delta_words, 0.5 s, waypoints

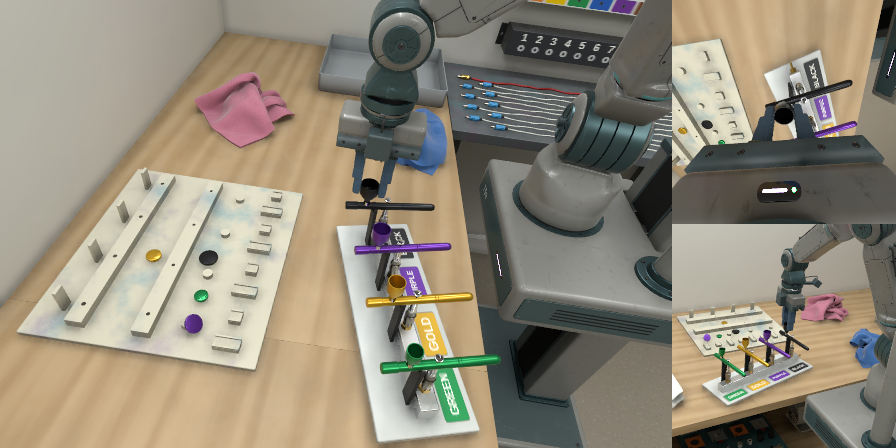R 88 400 495, -1 100 0, 99 1 -16, 27. Base. Camera 1341, 7 70 71, 100 -9 0

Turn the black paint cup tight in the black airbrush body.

R right 1 down 1 cw 11 open 15 B500500500
